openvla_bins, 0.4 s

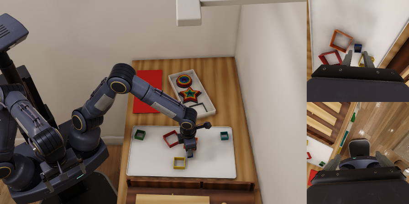R -297 267 1203, 7 67 74, -84 44 -31, 110. L 156 214 1553, 8 66 74, 16 73 -67, 34. Base. Camera 1358, -8 -67 -74

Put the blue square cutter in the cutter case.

128 128 128 128 128 128 255 130 140 141 128 128 128 80 128 128 128
